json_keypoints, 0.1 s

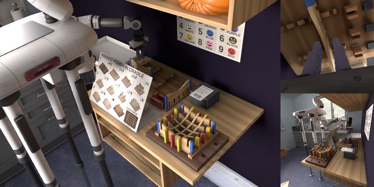R 674 43 163, 0 -1 -100, -99 13 0, 20. Base. Camera -325 -1027 1034, 52 59 -62, 68 -72 -11
{"arm": {"points": [673.8, 44.2, 282.6, 694.1, 40.5, 162.7, 654.0, 45.9, 162.6]}, "base": [0.0, 0.0, 0.000]}

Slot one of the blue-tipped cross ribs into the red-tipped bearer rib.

{"arm": {"points": [678.1, 64.8, 282.6, 698.9, 63.3, 162.7, 658.5, 66.3, 162.5]}}
